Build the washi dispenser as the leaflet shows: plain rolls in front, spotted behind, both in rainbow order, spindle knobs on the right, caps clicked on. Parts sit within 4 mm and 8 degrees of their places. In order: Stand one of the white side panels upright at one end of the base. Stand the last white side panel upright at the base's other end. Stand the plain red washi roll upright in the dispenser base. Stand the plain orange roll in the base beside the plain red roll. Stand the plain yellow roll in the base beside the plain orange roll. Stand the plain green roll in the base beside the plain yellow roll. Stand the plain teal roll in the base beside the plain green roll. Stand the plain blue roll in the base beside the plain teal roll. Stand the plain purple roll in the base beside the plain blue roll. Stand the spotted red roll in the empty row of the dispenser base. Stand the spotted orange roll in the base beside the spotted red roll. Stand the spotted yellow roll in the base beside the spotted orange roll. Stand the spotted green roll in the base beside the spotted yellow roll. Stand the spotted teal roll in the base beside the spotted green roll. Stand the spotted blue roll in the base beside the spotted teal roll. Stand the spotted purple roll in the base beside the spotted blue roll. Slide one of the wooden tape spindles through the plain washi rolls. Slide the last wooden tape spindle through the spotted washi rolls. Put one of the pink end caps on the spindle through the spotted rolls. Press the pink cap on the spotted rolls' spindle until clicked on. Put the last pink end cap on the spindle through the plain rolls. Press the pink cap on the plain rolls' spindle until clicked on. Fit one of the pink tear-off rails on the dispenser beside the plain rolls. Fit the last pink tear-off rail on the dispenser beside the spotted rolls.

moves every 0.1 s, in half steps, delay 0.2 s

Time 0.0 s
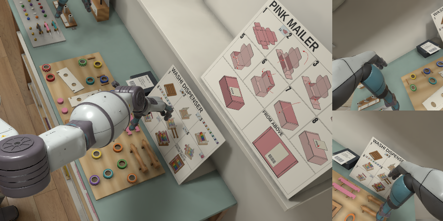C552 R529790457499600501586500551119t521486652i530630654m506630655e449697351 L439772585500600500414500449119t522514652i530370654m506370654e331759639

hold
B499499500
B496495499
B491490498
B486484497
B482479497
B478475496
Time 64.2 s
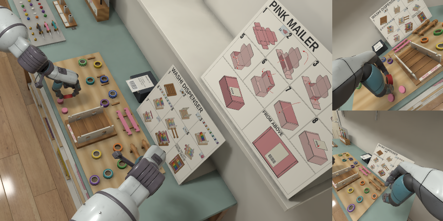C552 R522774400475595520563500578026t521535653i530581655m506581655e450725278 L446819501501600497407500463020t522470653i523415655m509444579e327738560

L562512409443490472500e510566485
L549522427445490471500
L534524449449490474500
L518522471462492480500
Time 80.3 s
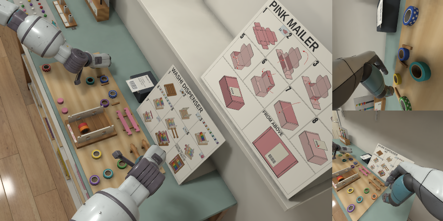C552 R523774400475595520563500578026t521535653i530581655m506581655e450725278 L469833573483565574403500477029t521476653i522408655m509445593e352745551

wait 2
L500508500
L500518500501500497500
L499530498
L500536500
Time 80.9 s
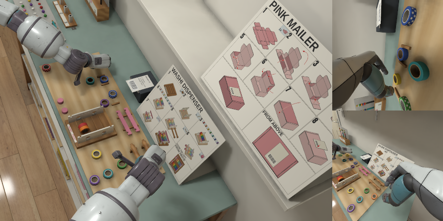C552 R522774400475595520563500578026t521535653i530581655m506581655e450725278 L469833573483564575402500478029t521476653i522408655m509445593e352745551

L500530500e510510492
L500520500
L502508499500500500500
hold
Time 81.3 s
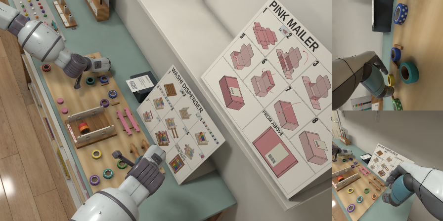C552 R522774400475595520563500578026t521535653i530581655m506581655e450725278 L468840573484564575403501478029t521476653i522408655m509445593e353749550

hold
Lt501500500
hold
hold
Lt500496500i500505500
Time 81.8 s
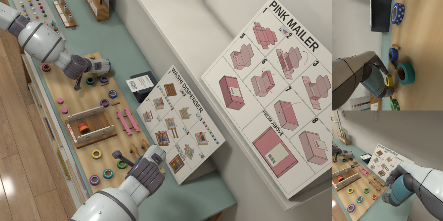C552 R522774400475595520563500578026t521535653i530581655m506581655e450725278 L469841573484564575403501478029t521476653i522408655m509445593e354749549

Lt500494500i501506500
Li501506500
Lt500495500i501506500
Lt500498499i500503499
Lt501493498i501508498m500500498
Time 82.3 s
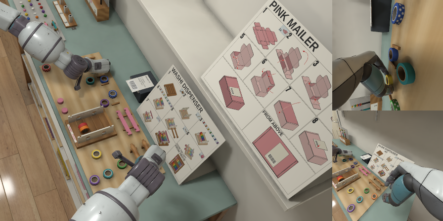C552 R522774400475595520563500578026t521535653i530581655m506581655e450725278 L469841573484564575403501478022t521472654i523414655m509445593e354749549

Lt501488497i502513497m500501496
Li502511498
L500496500t501493499i501507499m500500496
L499488498t500495499i500505499m500500496
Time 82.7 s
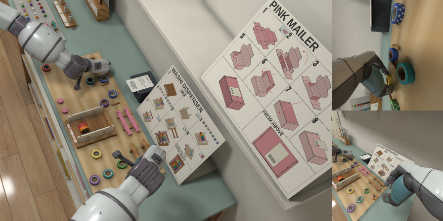C552 R522774400475595520563500578026t521535653i530581655m506581655e450725278 L469841573484564575403501478019t521471653i523416655m509446590e354749549

L499472494492498498500m500500496
L498450485481496495500t501494499m500500496
L499434462466494492500t501493499i501506499m500500496
L497430433453492489500m500500496e466460521
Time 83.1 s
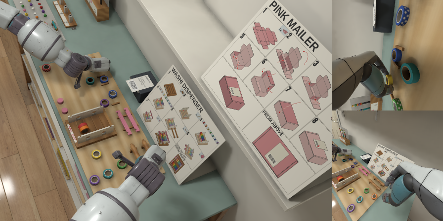C552 R523774400475595520563500578026t521535653i530581655m506581655e450725278 L469837572484567572403501477020t521471653i523415655m509446585e352748550

L499440407449490487500t501492499i501508498e470468516
L498454389451490486500t501491499i501509498m500499498e477482513
L497468378454490487500t501489498i501511498m500499498e483496507
L496476374457492489500t501487497m500499498e489504504
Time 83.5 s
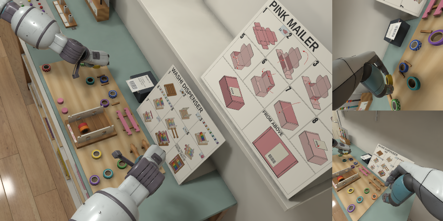C552 R522774400475595520563500578026t521535653i530581655m506581655e450725278 L468825556487587547404502471020t521471653i523416655m509446581e346741554

L498480373461492487500t501486497i502513497e496510500
L496488369462494489500e499516498
L497488371464494488500e500520496
L497490371464494488500e502524495
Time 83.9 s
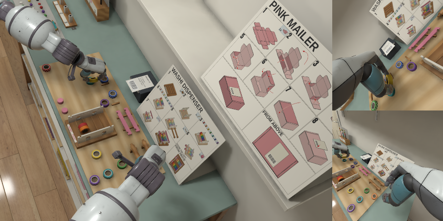C552 R522774400475595520563500578026t521535653i530581655m506581655e450725278 L468820529494598520406501465019t521470653i523416655m509445579e343741555

L495498370463492486500e501532493
L497498371462492485500e501536493
L496500374458492482500e497544490
L496506377454492480500e488556491
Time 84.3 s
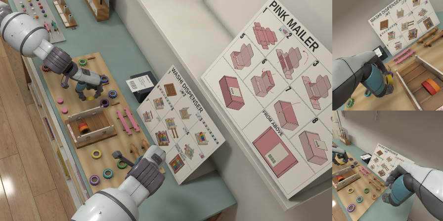C552 R522774400475595520563500578026t521535653i530581655m506581655e450725278 L467818501503600494408501461019t521470653i523416655m509445578e343746554

L495512391452492479500e475566489
L494518410451490477500e464572488
L495522441459492479500e458564491
L494522469472494486500e465548494
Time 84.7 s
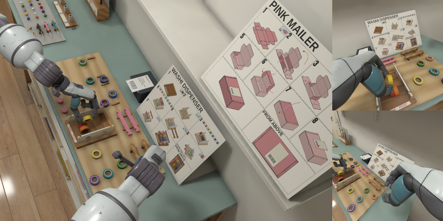C552 R523774400475595520563500578026t521535653i530581655m506581655e450725278 L468819475518592464411500455019t521470653i523416655m509445578e341757552

L498514492484496491500e477526496
L499508498t502489498i502511497
Lt502494499i501507498
Lt501495499i500505499
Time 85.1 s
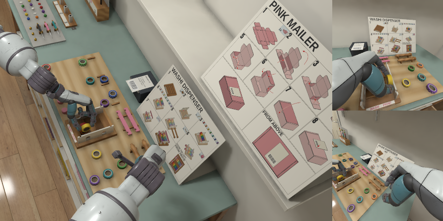C552 R522774400475595520563500578026t521535653i530581655m506581655e450725278 L467822469528581449413500451019t521470653i523416655m509445578e335767550

Lm500500501
hold
hold
L502520499505500502500
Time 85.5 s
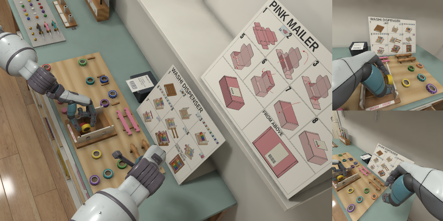C552 R523774400475595520563500578026t521535653i530581655m506581655e450725278 L467822468528581449413500451021t522471653i522415655m509445579e335767550

L503538496509500504500
L502546495510500506500t500494499i501507499
L501540497i501506499
L498528501
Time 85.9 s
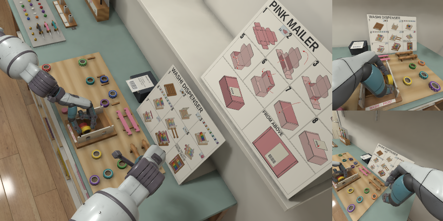C552 R522774400475595520563500578026t521535653i530581655m506581655e450725278 L467827468526584452413500451021t522471653i522415655m509444579e336769549

L497514506
L493502513
L491502516
L489500517e489486509
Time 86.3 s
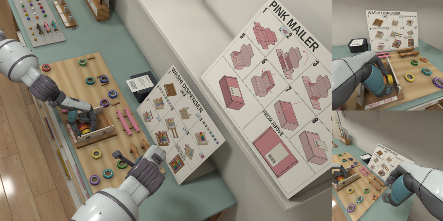C552 R522774400475595520563500578026t521535653i530581655m506581655e450725278 L467832469526585454413500451020t522471653i523415655m509444579e337771548

L490500519
L493502516494500497500
L494508510484500493500
Li501507498
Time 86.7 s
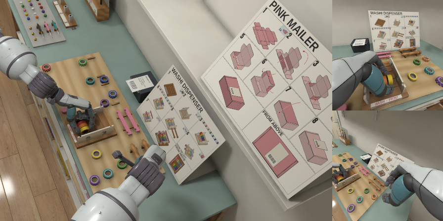C552 R523774400475595520563500578026t521535653i530581655m506581655e450725278 L465832473526585454413500451020t522471653i523415655m509444579e334769550

hold
L500498500499500498500t501492499i501508499
Lt500494499i500505499
L500500500
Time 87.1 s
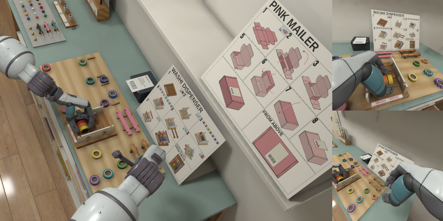C552 R522774400475595520563500578026t521535653i530581655m506581655e450725278 L465833473529581448413500451020t522471653i523416654m509444579e330771550

hold
Li501506499
hold
Lt501496499i501504499
L502502499t500499500i500502500
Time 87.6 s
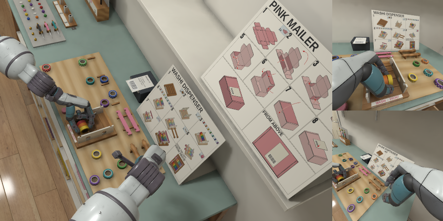C552 R522774400475595520563500578026t521535653i530581655m506581655e450725278 L465833473529580448413500451021t521471653i523415655m509444579e329771550

Lt500501500i500499500
L500502500
Lt500501500i500499500
Lt500501500i500499500
Lt500503500i499497500
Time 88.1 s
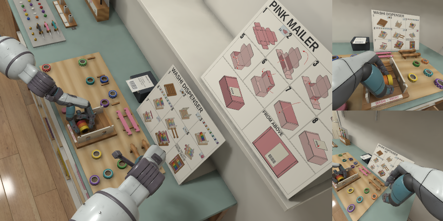C552 R522774400475595520563500578026t521535653i530581655m506581655e450725278 L465833473529580448413500451023t521472653i523414655m509444579e329771550

L500494500t500504500i499496500
L500482500t500503500i499496500m500501503
L500458500m500501507
L503440498504502503500m500502509e511464512
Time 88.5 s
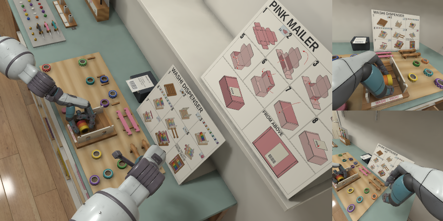C552 R523774400475595520563500578026t521535653i530581655m506581655e450725278 L465833473529580448413500451027t521475653i522411655m509444579e329771550

L508438493514506508500m500500508e534450511
L515450485526512513500m500500506e559446504
L528472473537518518500e591450491
L543488462546520520500m499500502e621454474
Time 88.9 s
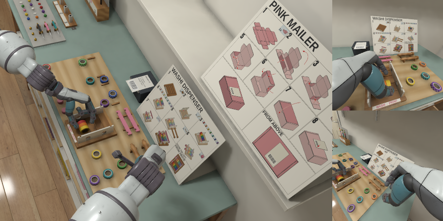C552 R522774400475595520563500578026t521535653i530581655m506581655e450725278 L465823473527583451412500453028t521476653i522409655m509446589e332765552

L556498448550522520500e644458455
L565502436554524518500e654460435
L574502427555524517500e660462414
L578504422556522515500e658462397
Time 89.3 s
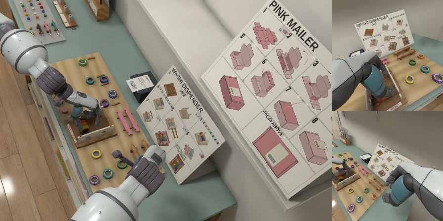C552 R522774400475595520563500578026t521535653i530581655m506581655e450725278 L472820467510596475406501465028t521476653i522408655m508446592e355755547

L581510419554522511500m500499501e650464383
L581514419555522508500e637468372
L576516423556522506500m500500501e622472366
L569520427557524503500e605478364
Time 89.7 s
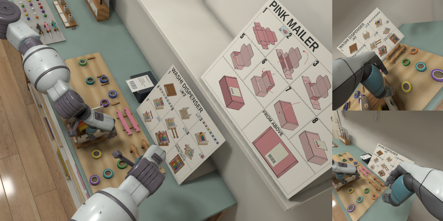C552 R522774400475595520563500578026t521535653i530581655m506581655e450725278 L487821453498599513402500482029t521476653i522408655m508446592e386748527

L560528435556524501500e585488368
L551530444556524499500e568494375
L534536458551522497500e546514397
L522538470544518496500e523544426
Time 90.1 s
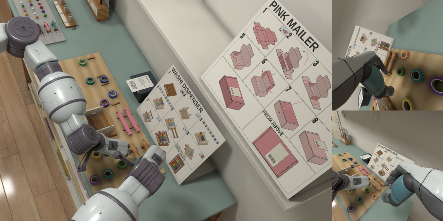C552 R523774400475595520563500578026t521535653i530581655m506581655e450725278 L502825440499586551400500498029t521476653i522408655m508446593e409743500

L512534484529512495500e505550459
L503528494514508497500e497542481
L500514500506504499500e495520496
hold
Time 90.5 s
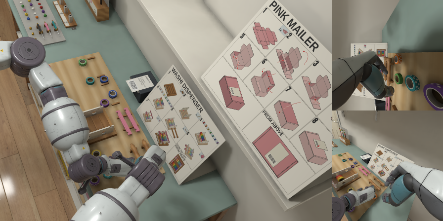C552 R523774400475595520563500578026t521535653i530581655m506581655e450725278 L508831434508567574401500510029t521476653i522408655m508446593e415749483

hold
hold
hold
hold
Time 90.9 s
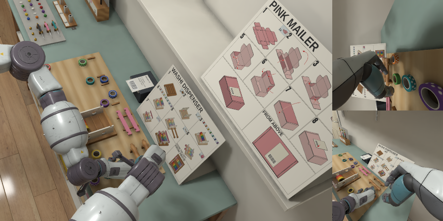C552 R522774400475595520563500578026t521535653i530581655m506581655e450725278 L508833434509565576401500512029t521476653i522408655m508446593e414752482

hold
L501508502e496514500
L503518501e491528500
L501530502e487546501
L501534502e483554498
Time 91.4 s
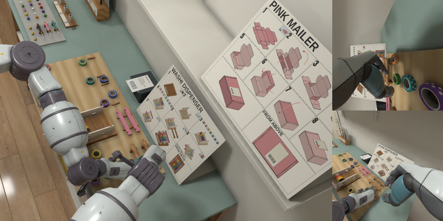C552 R522774400475595520563500578026t521535653i530581655m506581655e450725278 L508833434509565576401500512029t521476653i522408655m508446593e414752482

L500530500e483548498
L500518500e487534498
L500510500
hold
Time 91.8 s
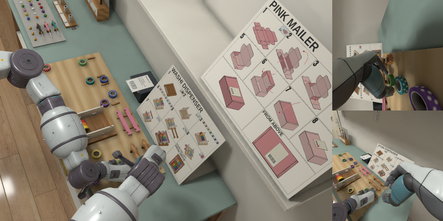C552 R523774400475595520563500578026t521535653i530581655m506581655e450725278 L508839434509565576401500512029t521476653i522408655m508446593e411762482

L500500500
hold
hold
hold
Lt500496500i500504500
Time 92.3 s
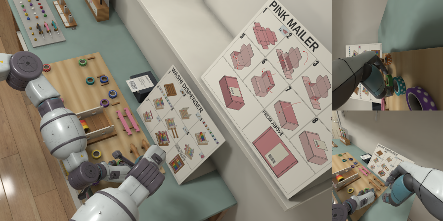C552 R522774400475595520563500578026t521535653i530581655m506581655e450725278 L508841434509565576401500512029t521476653i522408655m508446593e410764482

Lt500495500i501506500
Lt500495500
Lt500496500i501506500
Lt500496500i500505500
Lt500498499i500503499
Lt501493498i501507498m500500497
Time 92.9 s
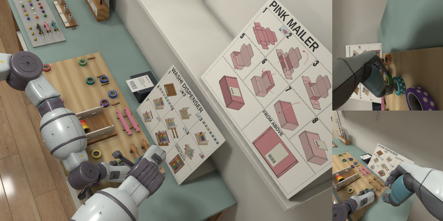C552 R522774400475595520563500578026t521535653i530581655m506581655e450725278 L508841434509565576401500512021t521471653i523414655m508446593e410764482

Lt501488497i502512497m500501496
L500496500t501486497i502513497
L500490500m500500496e494508506
L498472501493498499500i501513497m500500496e487516518
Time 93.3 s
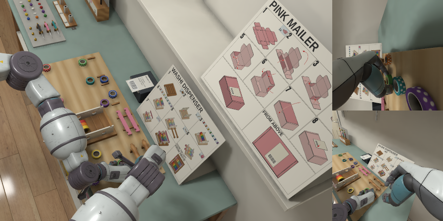C552 R523774400475595520563500578026t521535653i530581655m506581655e450725278 L508841434509565576401500512019t521470653i523415655m508446590e410764482

L495448507482492501500m501500496e483508535
L488426520469486501500m500500496e477492558
L475416532454480503500e466488583
L455422548442476502500m500500496e445500603
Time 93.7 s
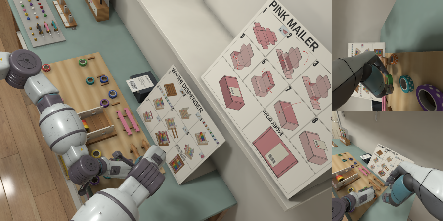C552 R523774400475595520563500578026t521535653i530581655m506581655e450725278 L508833435507571570400501509018t521470653i523416654m509447585e408766486

L439432563436474499500e422514619
L427448575435472495500m500499497e398528625
L415466581435472495500e378542622
L411478583436472492500e358548615
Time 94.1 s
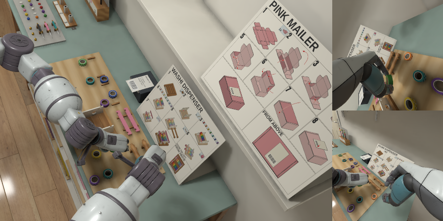C552 R523774400475595520563500578026t521535653i530581655m506581655e450725278 L497818444498593536400501492019t521470653i523416654m509446581e398766506

L409490583436474487500m500499499e341552604
L415504577437474485500e329554588
L420518570437472482500e326556569
L435528556441474480500e338554546
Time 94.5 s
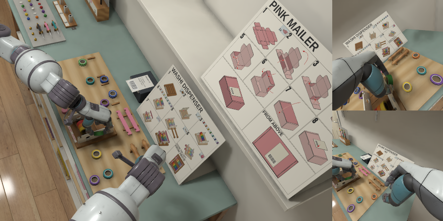C552 R523774400475595520563500578026t521535653i530581655m506581655e450725278 L480814459504600491404502473019t521470653i523416654m509445579e369775529

L452540541445476480500e356554525
L468538525456482483500e392544507
L483532511473488488500e433530498
L493522504487494493500
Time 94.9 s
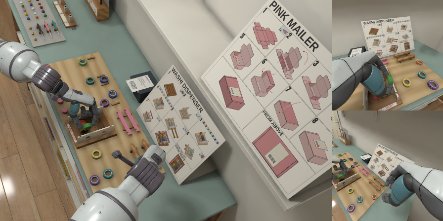C552 R522774400475595520563500578026t521535653i530581655m506581655e450725278 L468819468522587456410500456019t521470653i523416654m509445579e337786540

hold
L500504500497498499500
hold
L500502500500500500500
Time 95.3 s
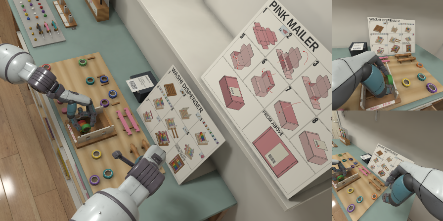C552 R523774400475595520563500578026t521535653i530581655m506581655e450725278 L467822469527582449412500452019t521470653i523416654m509445579e328790540

hold
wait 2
L499520498504498503500
L499540498509498504500
L498548497509498504500
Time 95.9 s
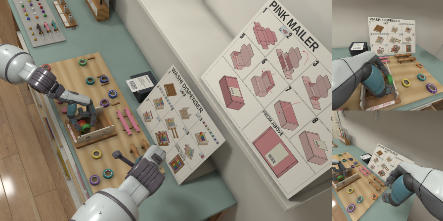C552 R523774400475595520563500578026t521535653i530581655m506581655e450725278 L467822469528582449412500452019t521470653i523416654m509445579e327790539

L501538497
L498526501503500501500
L497512506
L495504512
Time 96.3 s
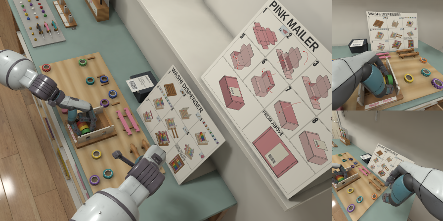C552 R523774400475595520563500578026t521535653i530581655m506581655e450725278 L467831468526585454413500451019t521470653i523416654m509445579e328794537

L493502516
L491500516
L491500516498500501500
L492504514491500496500
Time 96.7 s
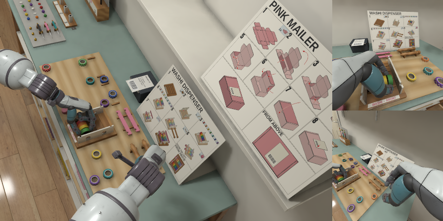C552 R522774400475595520563500578026t521535653i530581655m506581655e450725278 L466832471526585454413501451019t521470653i523416654m509445579e326793537

L493506513484500493500e470496508
L494506506487500493500e478498505
L499502503
hold
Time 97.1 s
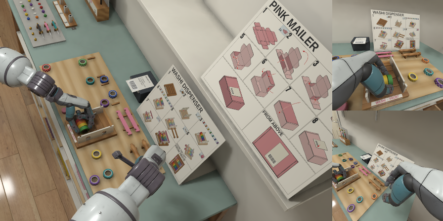C552 R522774400475595520563500578026t521535653i530581655m506581655e450725278 L464833474529581448413500451019t521470653i523416654m509445579e322793539

L502500499
hold
hold
hold
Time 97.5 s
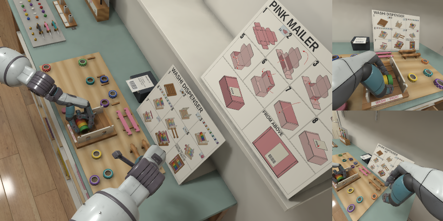C552 R523774400475595520563500578026t521535653i530581655m506581655e450725278 L464833473529580448413500451019t521470653i523416654m509445579e321792539

L500502500t501493499i501507499
Lt500501500i500501500
Li500499500
hold
